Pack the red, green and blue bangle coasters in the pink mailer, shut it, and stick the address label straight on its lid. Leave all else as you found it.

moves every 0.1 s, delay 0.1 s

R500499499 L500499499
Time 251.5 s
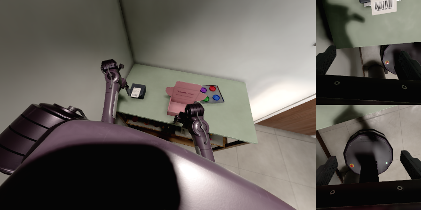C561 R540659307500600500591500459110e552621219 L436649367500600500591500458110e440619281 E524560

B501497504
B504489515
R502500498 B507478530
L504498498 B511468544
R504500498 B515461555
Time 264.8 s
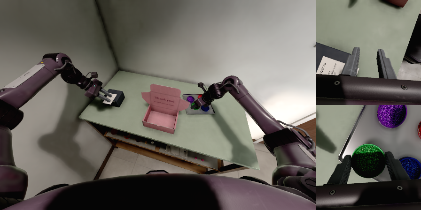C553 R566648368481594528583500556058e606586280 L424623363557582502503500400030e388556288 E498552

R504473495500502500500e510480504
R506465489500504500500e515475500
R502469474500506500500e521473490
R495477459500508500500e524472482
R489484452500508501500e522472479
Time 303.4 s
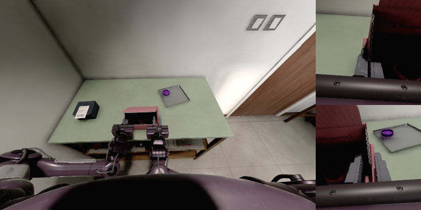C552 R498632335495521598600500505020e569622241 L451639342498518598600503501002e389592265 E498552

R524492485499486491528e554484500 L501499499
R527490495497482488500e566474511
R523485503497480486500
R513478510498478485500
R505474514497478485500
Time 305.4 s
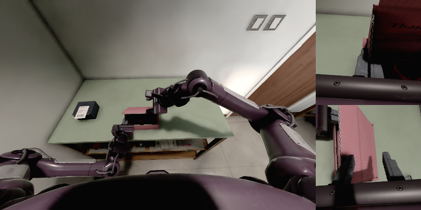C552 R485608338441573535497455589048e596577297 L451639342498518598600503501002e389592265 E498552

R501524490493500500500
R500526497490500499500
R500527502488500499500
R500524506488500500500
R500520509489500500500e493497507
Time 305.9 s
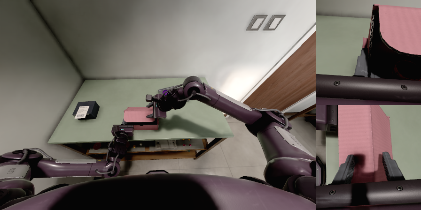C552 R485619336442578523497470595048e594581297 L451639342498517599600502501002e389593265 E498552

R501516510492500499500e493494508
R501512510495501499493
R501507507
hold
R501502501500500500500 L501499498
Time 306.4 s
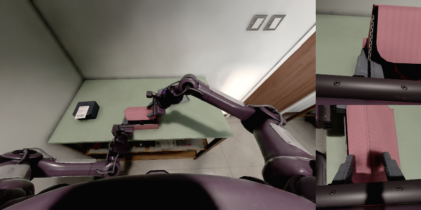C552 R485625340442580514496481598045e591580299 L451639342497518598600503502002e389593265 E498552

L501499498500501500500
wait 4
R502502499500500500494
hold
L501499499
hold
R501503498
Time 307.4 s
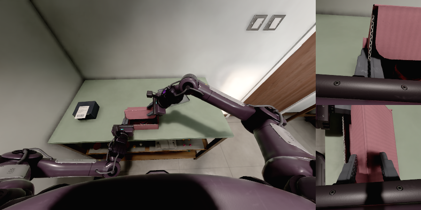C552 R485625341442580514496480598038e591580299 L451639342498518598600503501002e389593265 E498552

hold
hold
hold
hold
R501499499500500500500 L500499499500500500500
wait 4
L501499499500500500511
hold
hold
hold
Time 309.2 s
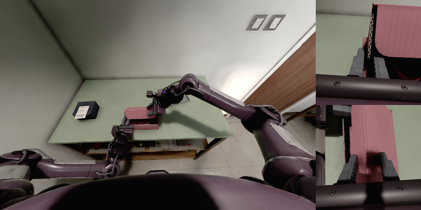C552 R485625341442580514496480598037e591579299 L451639340498518598600503501013e388592264 E498552

L501498470e498510472
L501498468e498509469
L496498470e496504467
L488498473501500500517e491496469
L478497480e485486473
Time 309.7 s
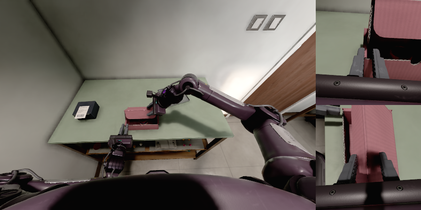C552 R484625341442580514496480598037e591579299 L450638325498519598600503501013e386597248 E498552

L470494487e481476477
L469493493e481473483
L473493497e485476488
L483496499e491485493
L494498499
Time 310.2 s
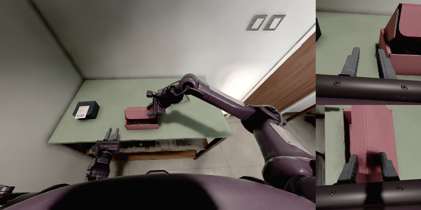C552 R485625341442580514496480598037e591579299 L436636319498518598600502501030e377585236 E498552

hold
hold
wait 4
L501499500
hold
hold
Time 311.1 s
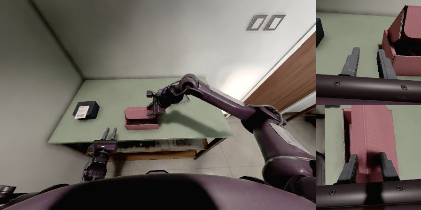C552 R485625341442580514496480598037e591579299 L434635319498518598600502501030e377584236 E498552

R501502498502500500500 L496499500499501504500
R501504496506500500500 L490498501499502508500
R501509493510500500500 L483497502499503512500e492482496
R501512491514500501500 L479496503498503516500
R502515491516500501500 L477496503497504518500
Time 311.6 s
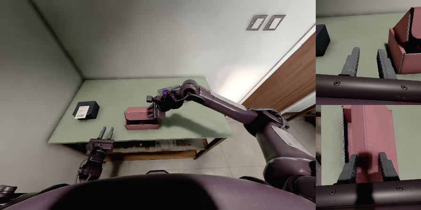C552 R485627339441578523496469595037e593581297 L428635320499520598599517498030e374579235 E498552

R502516491517500501508 L476496503497504518500
R501516493517500500500 L476496503497504517500
R502516493514500500500 L477496503497504517500
R502513494503500500500 L477496504498504518500
R502509495491500500497 L476496504498504518500
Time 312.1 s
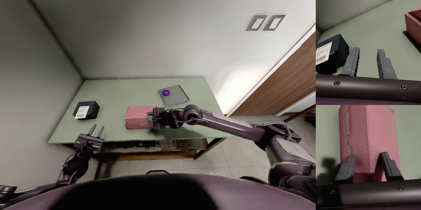C552 R485635335441568543496445583045e601588286 L415633323499525597587548489030e369564236 E498552

R501506496484500499500 L476496503497504517500
R501505497482501499500 L476496503497504517500
R501503497481500499500 L476496503498504518500
R501503497481500499500 L476496503498504518500
R501503498481500499500 L476495503497504518500
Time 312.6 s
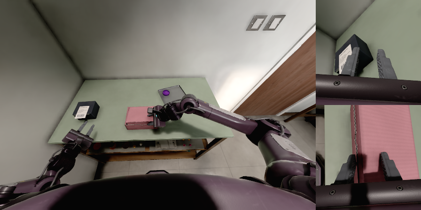C552 R485638334441578521496472596042e596587291 L401631325498528596565573480030e368552236 E498552

R501503499481500500500 L476496503497504518500
R501503499482500500503 L477496503498503517500
R501503499482500499500 L477496503498503517500
R501503500483500499500e482493515 L476496503497504518500
R501503500484500499500e484490515 L476495503497504518500
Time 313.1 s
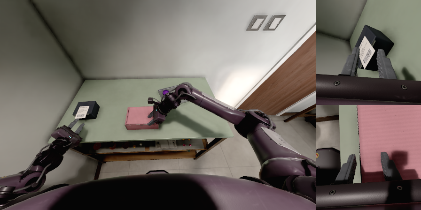C552 R485640334442581492496507600042e588586298 L388630327494532595535589472030e368542236 E498552

R501503500488500500503 L476495503498504517500
R501502500493500500500e492492508 L477495503498504516500
R501501499497500500500 L482496502498503514500
R501501499 L488497501498502510500
L494498500
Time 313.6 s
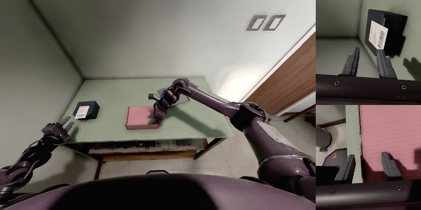C552 R485640334442579479496523597045e583581303 L376628329491534594506594466030e369536236 E498552

L499498500500500501500
hold
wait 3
R501496499
R501490500500500499463e499491505
R502482504501500499500e502482508
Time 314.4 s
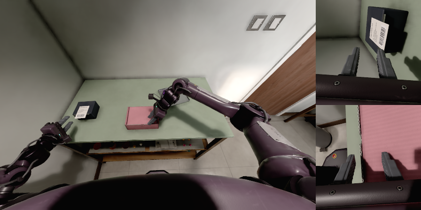C552 R485640334443579479496523597045e583581303 L374628329491534593504594466030e369535236 E498552

R505477509503500499500e504476509
R510478519508500497500 L501499498
R514481529513499495500
R516485533515499494500
R515488532513500494500
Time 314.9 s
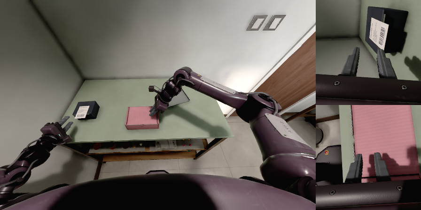C552 R489630342447584488497512599012e585570307 L374628329491534593504594466030e369535236 E498552

R511491524510500496500
R507494514506500498500
R504497506503500499500
hold
hold
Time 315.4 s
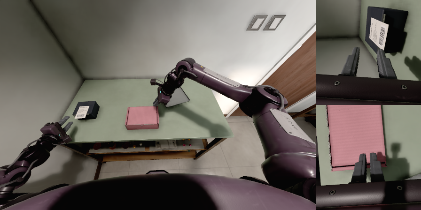C552 R494626354453588501497497600006e585565308 L374628329491534593504594466030e369535236 E498552

L502503502
L502509505
L502517509
L502522512500501500500
L502520514
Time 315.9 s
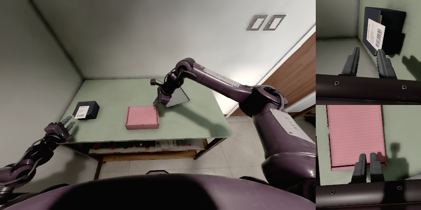C552 R494626354453588501497497600006e585565308 L375632331491534593504594466030e368541236 E498552

L502515515
L501510515
L500506515
L500504513
L500502510
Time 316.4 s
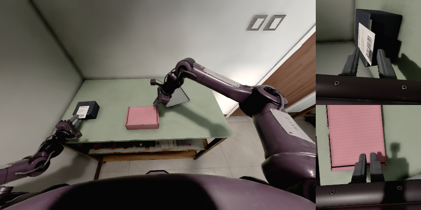C552 R494626354453588501497497600006e585565308 L375640340492534594503594466030e368553237 E498552

L500500505
hold
hold
L501499498500500500470
hold
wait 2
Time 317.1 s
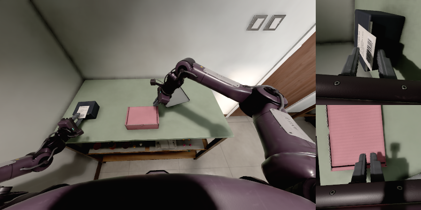C552 R494626354453588501497497600006e585565308 L375641343492534594504594466030e368555237 E498552

hold
hold
hold
hold
hold
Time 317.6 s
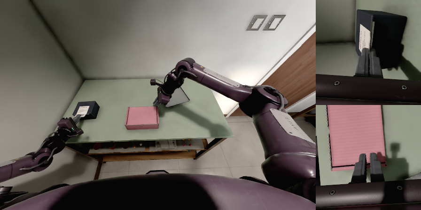C552 R494626354453588501497497600006e585565308 L374640344492534594503594467000e368555237 E498552

hold
L501501498
L501497496
L502491494
L502484491
L502480489
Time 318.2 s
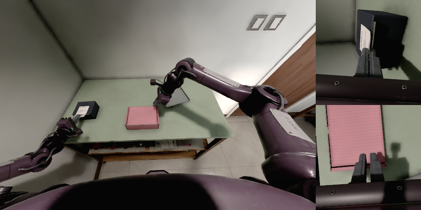C553 R494626354453588501497497600006e585565307 L375639342492534594504594466000e368552237 E498552

L502480488
L502480487
L502478484
L503477482
L503480484
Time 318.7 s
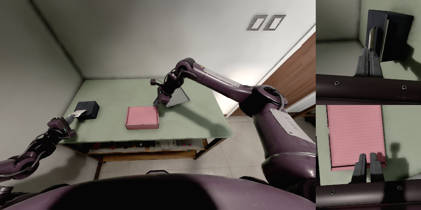C552 R494626354453588501497497600006e585565308 L375628336492535593504594466000e369539236 E498552

L502486488
L501493493
hold
hold
L508499500
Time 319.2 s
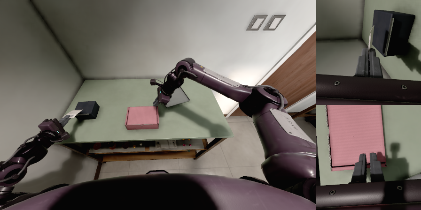C552 R494626354453588501497497600006e585565308 L376622331492534593504594466000e370531236 E498552

L517499501
L530500502
L542501503501501501500
L550501505
L553501505500501500500
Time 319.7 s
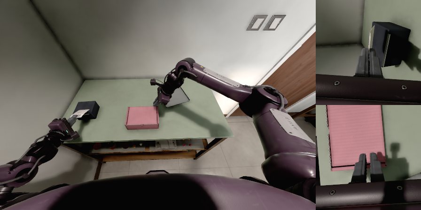C552 R494626354453588501497497600006e585565308 L388623332492534594503594466000e369535236 E498552

L554501505
L554501505500501500500
L555501505
L555501505500501500500
L555501505
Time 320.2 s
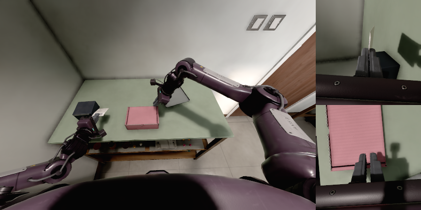C552 R494626354453588501497497600006e585565308 L417624335493534594502594466000e368558237 E498552

L555502505501501500500
L555502505e530564513
L555502505500501500500
L555501505
L554501504500501501500
